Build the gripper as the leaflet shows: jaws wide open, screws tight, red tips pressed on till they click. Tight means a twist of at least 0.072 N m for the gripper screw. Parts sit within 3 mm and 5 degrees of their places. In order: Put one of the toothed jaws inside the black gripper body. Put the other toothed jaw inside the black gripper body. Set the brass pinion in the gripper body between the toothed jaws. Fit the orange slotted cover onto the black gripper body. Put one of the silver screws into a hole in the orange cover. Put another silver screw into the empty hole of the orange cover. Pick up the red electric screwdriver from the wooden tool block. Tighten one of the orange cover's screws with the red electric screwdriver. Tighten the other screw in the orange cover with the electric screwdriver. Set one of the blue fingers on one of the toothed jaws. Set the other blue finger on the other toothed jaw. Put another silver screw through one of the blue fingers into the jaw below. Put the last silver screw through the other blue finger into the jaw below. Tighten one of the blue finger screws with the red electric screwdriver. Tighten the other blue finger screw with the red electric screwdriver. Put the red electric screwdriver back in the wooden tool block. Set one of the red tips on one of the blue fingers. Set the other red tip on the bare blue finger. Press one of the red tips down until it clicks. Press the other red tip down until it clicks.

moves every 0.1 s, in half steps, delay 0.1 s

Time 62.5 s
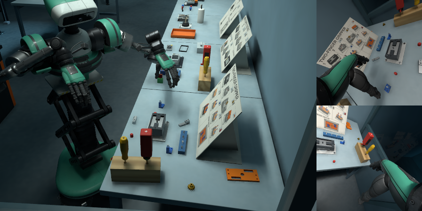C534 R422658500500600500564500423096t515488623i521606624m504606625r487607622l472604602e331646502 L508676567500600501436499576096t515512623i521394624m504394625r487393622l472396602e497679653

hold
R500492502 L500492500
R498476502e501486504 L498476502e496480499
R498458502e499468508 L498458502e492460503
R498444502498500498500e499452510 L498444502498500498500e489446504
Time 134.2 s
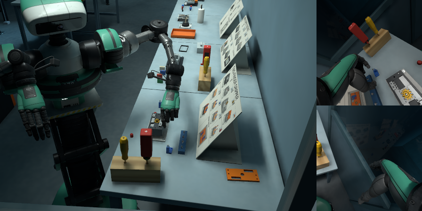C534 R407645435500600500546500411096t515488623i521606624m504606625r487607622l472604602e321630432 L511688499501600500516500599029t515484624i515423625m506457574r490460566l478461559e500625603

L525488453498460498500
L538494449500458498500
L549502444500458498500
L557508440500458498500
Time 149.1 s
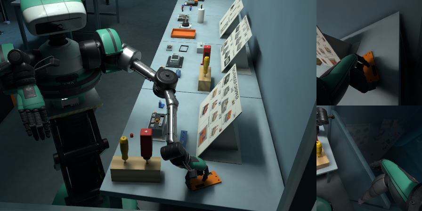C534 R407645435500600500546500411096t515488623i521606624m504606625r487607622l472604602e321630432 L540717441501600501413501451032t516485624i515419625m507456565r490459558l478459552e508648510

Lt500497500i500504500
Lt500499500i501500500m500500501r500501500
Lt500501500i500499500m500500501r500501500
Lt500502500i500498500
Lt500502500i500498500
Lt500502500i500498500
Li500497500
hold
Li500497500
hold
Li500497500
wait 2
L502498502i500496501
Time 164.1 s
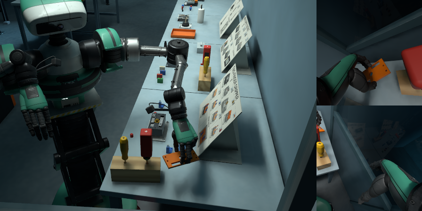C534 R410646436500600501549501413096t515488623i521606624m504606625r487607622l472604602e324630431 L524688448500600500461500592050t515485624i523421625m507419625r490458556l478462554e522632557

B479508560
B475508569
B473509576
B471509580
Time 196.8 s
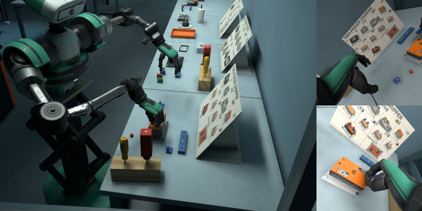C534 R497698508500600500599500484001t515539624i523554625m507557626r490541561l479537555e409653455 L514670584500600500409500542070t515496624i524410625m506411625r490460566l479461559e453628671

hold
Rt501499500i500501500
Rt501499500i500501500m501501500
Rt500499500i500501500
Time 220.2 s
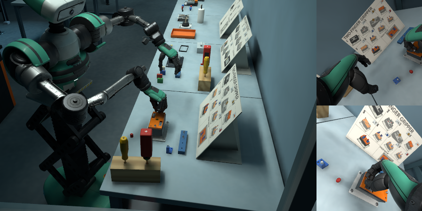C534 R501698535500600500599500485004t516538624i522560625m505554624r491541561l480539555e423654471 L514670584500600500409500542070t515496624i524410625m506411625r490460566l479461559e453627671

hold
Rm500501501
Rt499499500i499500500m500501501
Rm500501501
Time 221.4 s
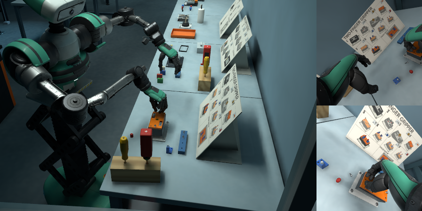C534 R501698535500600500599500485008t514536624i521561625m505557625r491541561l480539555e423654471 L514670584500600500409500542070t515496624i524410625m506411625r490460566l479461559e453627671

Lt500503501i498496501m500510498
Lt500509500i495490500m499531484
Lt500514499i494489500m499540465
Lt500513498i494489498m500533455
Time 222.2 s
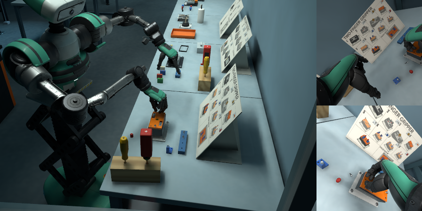C534 R501698535500600500599500485008t514536624i521561625m505557625r491541561l480539555e423654471 L514670584500600500409500542071t515512623i516395624m506456575r490460566l479461559e453627671

R500492500m499500500l499499500 Lt500490501i499505501m500500499
R500476498498500500500 Lt500485501i499510501
R503468494496494501500 Lt500485499i500511501
R510472485490484501500 Lt500488494i500513496
R518480476484474500500 Lt500488486i500513489
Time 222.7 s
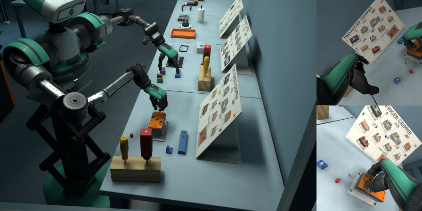C534 R501694534500600499599500487008t514536624i521561625m504557625r490541561l479538555e424652471 L514670584500600500409500542053t515498624i515405625m506456574r490460566l479461559e453627671

R522484471482470499500 Lt501489485i501513483
R522490471480468499500 Lt501491488i501510486
R523494469480468497500 Lt501489494i501510493
R520496471480466495500e494492487 L497508492t501486497i501510498
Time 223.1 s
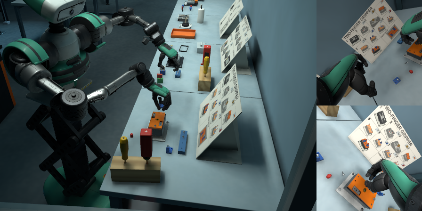C534 R506691528501599487600499506008t514536624i521561625m504557625r490541561l479538555e424647469 L514670584500600500409500542030t516484609i516422609m506456574r490460566l479461559e453627671

R521496469483468493500 L494528473498504502500t501489499i501511500
R521500469483468493500 L489550452498508502500t500500499i500502499
R521500467481468493500 L486568433498510502500t499508500i500501500
R521502469481466493500 L481578422498510502500t500503500i500503500
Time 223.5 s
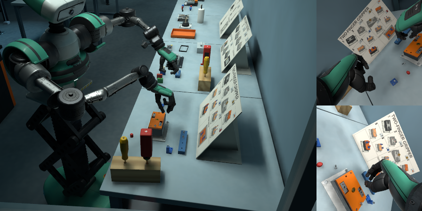C534 R510690522510596475596498529008t514536624i521561625m504557625r490541561l479538555e423645466 L513675579499600499410500545012t517472606i517433608m506456574r490460566l479461559e456629669

R521502469483468491500e492474483 L481582420498512502500t500498500e551518453
R521504469483468491500e493464481 L481580420496512501500t501496500e550520449
R518508470483468489500e494460483 L482578418496512499500t500496500
R517514470483468489500e490468482 L481582420496510501500t501496500
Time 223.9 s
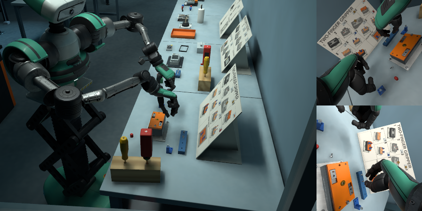C534 R515690515522591466586499551008t514536624i521561625m504557625r490541561l479538555e422640463 L509691563498600498414499552014t517475606i517435608m506457574r490460566l479461559e467632659

R516518472486468488500e490468484 L483580423496510501500
R516524474486468488500e497456492 L485574437496508499500t500496499i501506498m500500499r500499499l500500499
R514526474486468488500e502442498 L491562464t500500501i500501500m500500501r500499500l500500501
R511522477488472488500e504444503 L498544488t500498499i501503499m500500499l501500500
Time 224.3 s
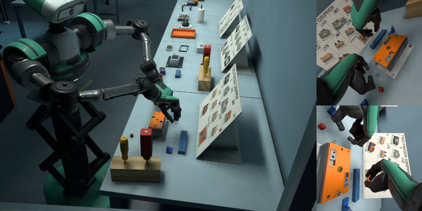C534 R519694509537585462572499569008t514536624i521561625m504557625r490541561l479538555e420632460 L505708548496600496418499558009t518471606i518436608m506457574r490460566l479461559e475640647

R509516483493480491500e503462505 L500520500500500500500t500501501i500497501m500500501r500500501l500500501
R503510490497488495500e503480505 L500506502
R501504496498494498500
hold
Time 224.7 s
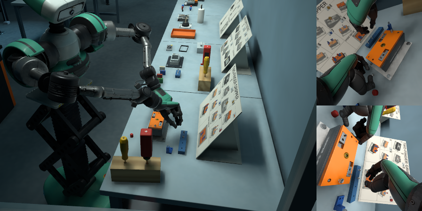C534 R522697506548580463561500579008t514536624i521561625m504557625r490541561l479538555e421624460 L505714547497600496419500558008t517470606i518437608m506457574r490459566l479461560e476642645

R500500500
hold
R500498500
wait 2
L502508500500494500500
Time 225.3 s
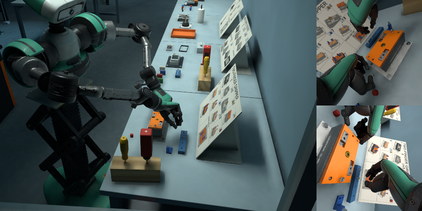C534 R522698505549579464560500580008t514536624i521561625m504557625r490541561l479538555e421624460 L505714547497600496419500558009t517470607i518436608m506457574r490460566l478461560e476642645

L502516502500488498500
L502524502502486498500
L500526500502488498500
L500528500
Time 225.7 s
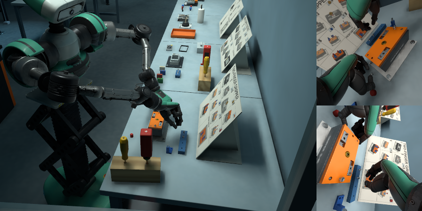C534 R522698505549579464560500580008t514536624i521561625m504557625r490541561l479538555e421624460 L506717547498600497415500552009t517470607i518436608m506457574r490460566l478461560e476644644

L500526500500496500500
L500518500
L500512500
L500508500
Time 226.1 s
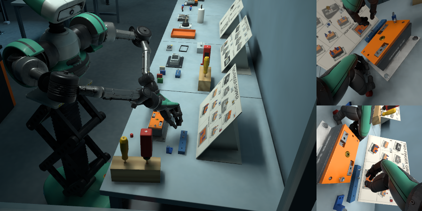C534 R522698505549579464560500580008t514536624i521561625m504557625r490541561l479538555e421624460 L506722547498600497413500550009t517470607i518436608m506457574r490460566l478461560e476647642

L500506500
Li499500500
hold
hold
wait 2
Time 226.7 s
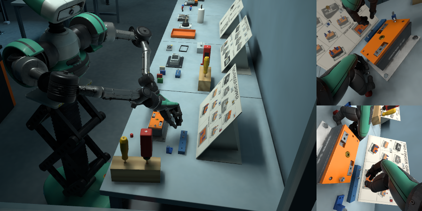C534 R521698505549579464560500580008t514536624i521561625m504557625r490541561l479538555e421624460 L506722547498600496413500550009t518470606i518436607m506457574r490460566l478461560e476647642

Lt501500500
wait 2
L500502500t500495501i500504501
hold
Li501504500
L500502502t500498500i501505500
Li501505500
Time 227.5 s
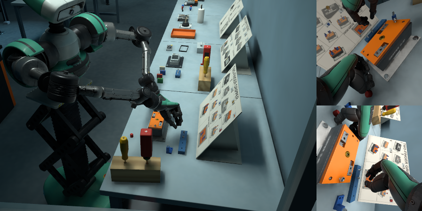C534 R521698505549579464560500580008t514536624i521561625m504557625r490541561l479538555e421624460 L506722547498600496413500550003t517466607i518440608m506457574r490460566l478461560e476647642

Lt500499500i500505500
Lt500498500i500505500
Lt500501500i499500500
Lt500499499i500501499m500500499r500500499l500500499
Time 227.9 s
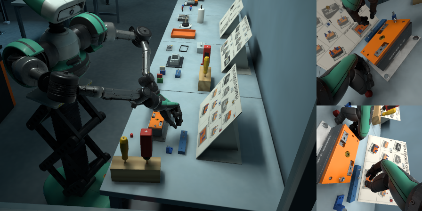C534 R521698505549579464560500580008t514536624i521561625m504557625r490541561l479538555e421624460 L506722547498600496413500550000t518465607i519444608m506457574r490460566l478461560e476647642

Lt500498498i500503498m500500497r500500497l501500497
hold
Lt501497499i501504499m500500497r500500497
L498500500m500500497r500500497l500500498
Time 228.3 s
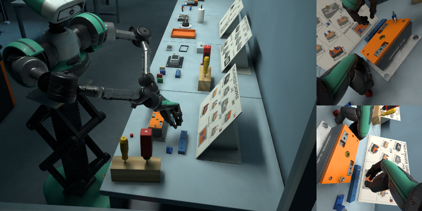C534 R522698505549579464560500580008t514536624i521561625m504557625r490541561l479538555e421624460 L506722547498600497413500550000t517465606i519445607m506457572r490460564l479461557e476647642

Lm500500497l500500498
Lt500497499m500500497r500500498l501501499
hold
Ll501501499
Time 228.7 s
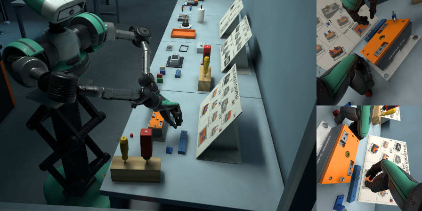C534 R522698505549579464560500580008t514536624i521561625m504557625r490541561l479538555e421624460 L506722547498600497413500550000t518464606i519445607m506457568r490460561l479461555e476647642

hold
hold
hold
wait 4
L500498500
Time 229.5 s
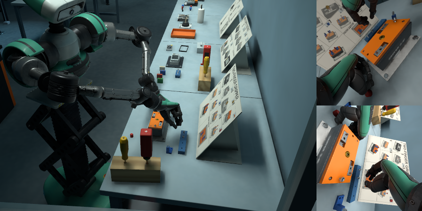C534 R522698505549579464560500580008t514536624i521561625m504557625r490541561l479538555e421624460 L506722547498600497413500550000t518464606i519445607m506457568r491460561l480462555e476647642

L500494500
L500490500
L500486500
L500484500
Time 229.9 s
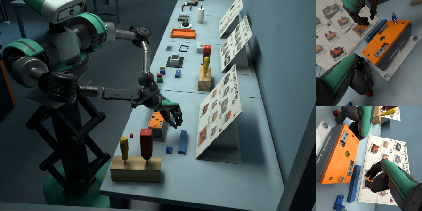C534 R522698505549579464560500580008t514536624i521561625m504557625r490541561l479538555e421624460 L506721547498600497413500550000t518464606i519445608m506457568r491460561l480462555e476647642

L500482500
L500480500
L500480500
L500484500
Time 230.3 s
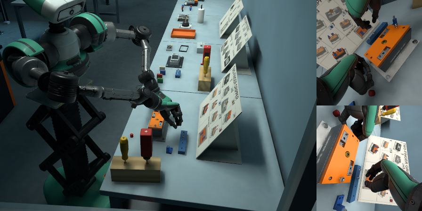C534 R522698505549579464560500580008t514536624i521561625m504557625r490541561l479538555e421624460 L506718547498600497413500550000t518464606i519445608m506457568r491460561l480462555e476645643

L500490500
hold
hold
hold
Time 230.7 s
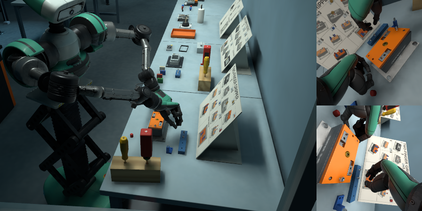C534 R522698505549579464560500580008t514536624i521561625m504557625r490541561l479538555e421624460 L506716547498600497413500550000t518464606i519445608m506457568r491460561l480462555e476645643

hold
hold
hold
hold
L500486502
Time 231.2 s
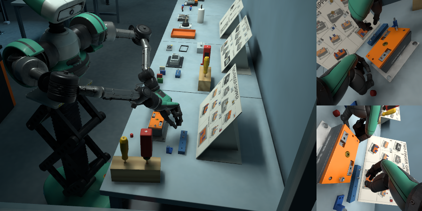C534 R522698505549579464560500580008t514536624i521561625m504557625r490541561l479538555e421624460 L506716547498600497413500550000t518464606i519446608m506457568r491460561l480462555e476645643

L500474502
L500460500
L498456500e501480506
L498454500496500501500e499480508
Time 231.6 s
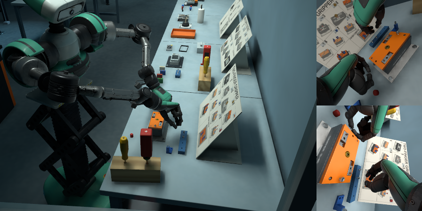C534 R522698505549579464560500580008t514536624i521561625m504557625r490541561l479538555e421624460 L506710547498600496413500550000t518464606i519446608m506457568r491460561l480462555e476643644

L500460500491496505500e496482514
L500468500483492508500
L500472498474490510500
L500476498472488512500
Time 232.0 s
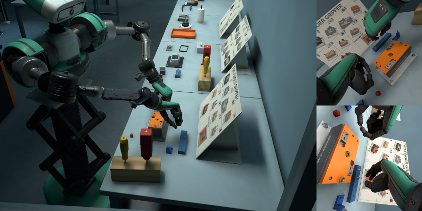C534 R522698505549579464560500580008t514536624i521561625m504557625r490541561l479538555e421624460 L506703546495599488411501546000t518464606i519445608m506457568r491460561l480462555e475640647

L500478498470486514500
L499478496470486514500
L498478498470488514500
L498480498470488514500
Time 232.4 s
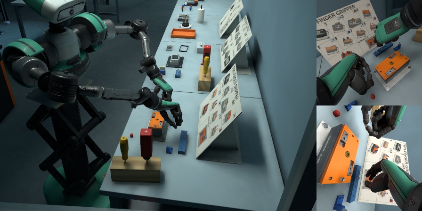C534 R522698505549579464560500580008t514536624i521561625m504557625r490541561l479538555e421624460 L505698545488593466407502537000t518464606i519445608m506457568r491460561l480462555e471639653

L498480498470488514500
L499480496470486512500
L499478496470486512500
L499480496470488514500
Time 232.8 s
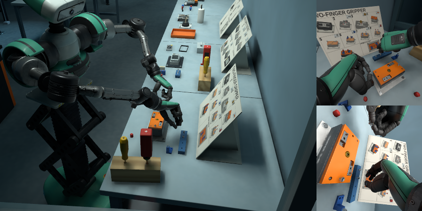C534 R522698505549579464560500580008t514536624i521561625m504557625r490541561l479538555e421624460 L505693543485583446404500528000t518464606i519445608m506457568r491460561l480462555e468639657

L498484498470488514500
L499488496470486510500
L497494493470486510500
L497498492469486508500
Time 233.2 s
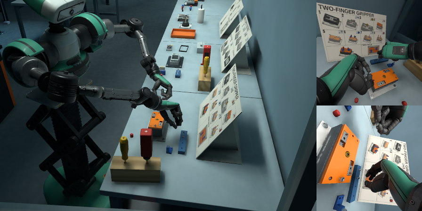C534 R522698505549579464560500580008t514536624i521561625m504557625r490541561l479538555e421624460 L505690542484568429402498519000t518464606i519445608m506457568r491460561l480462555e464640661

L497504490467486505500
L496508489467488505500
L494510487467488505500e488538498
L496512487467486503500e482550497
